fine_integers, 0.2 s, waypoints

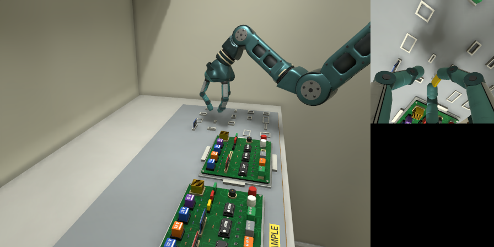R 583 27 73, -1 5 -100, -88 -47 -1, 24, tips 0 -24 153, 16 9 151, -16 9 151. Base. Camera 77 787 388, 60 -70 -38, -76 -65 0
58341,2747,7344,-26644,16022,568,2371,0,-2421,15271,1562,902,15123,-1578,911,15128,0,0,0

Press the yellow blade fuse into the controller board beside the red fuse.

58849,2038,4461,-26495,16863,47,873,0,-2412,15305,1039,546,14852,-1051,553,14855,-14,0,-3
